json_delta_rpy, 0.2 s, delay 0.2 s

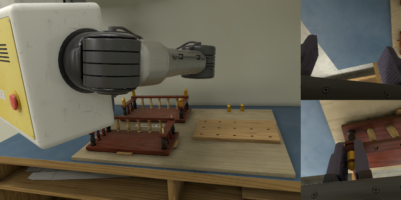R 249 142 108, 0 0 -100, 50 -86 0, 14. L 321 404 293, 0 0 -100, 0 -100 0, 94. Base. Camera -240 -649 379, 64 72 -26, 73 -67 -8

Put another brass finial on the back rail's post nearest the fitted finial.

{"right": {"position": {"x": -0.3, "y": 0.2, "z": -3.2}, "grip": 0.25}}
